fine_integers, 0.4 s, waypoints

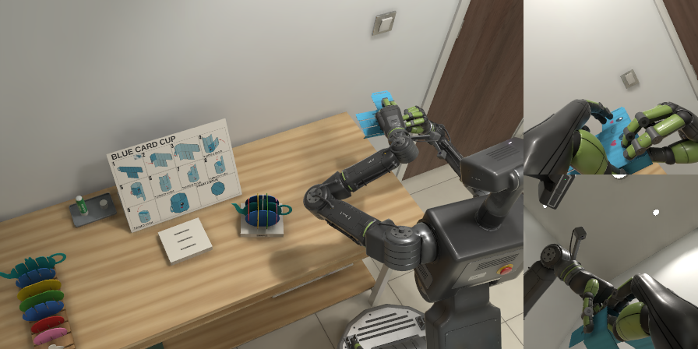R 493 -1 350, -1 99 13, -13 -13 98, 0, tips 15 41 124, 24 50 125, 6 52 125, -10 43 56, -22 41 51. L 517 24 361, 58 -26 -77, -80 -1 -60, 85, tips 15 4 124, 23 -96 125, 6 -96 125, -10 -40 66, -21 -39 59. Base. Camera -552 822 1643, 59 -20 -79, -28 -96 3
49310,-143,34970,-1467,20130,22891,0,1485,4116,12352,2427,5027,12495,562,5151,12460,-1028,4281,5614,-2193,4131,5086,51695,2429,36116,-18531,19987,-9007,8494,1506,407,12427,2340,-9584,12540,623,-9591,12499,-1004,-4044,6562,-2118,-3890,5939,0,0,0

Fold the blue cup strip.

49270,-132,34967,-1468,20127,22919,0,2182,7628,10347,1830,3037,11399,475,3459,11385,-1063,4228,5591,-2125,4048,5157,49069,2467,37549,-18525,19972,-9021,8266,1451,143,12490,2327,-9508,12519,621,-9602,12500,-1007,-4044,6574,-2086,-3894,5941,0,-14,-2
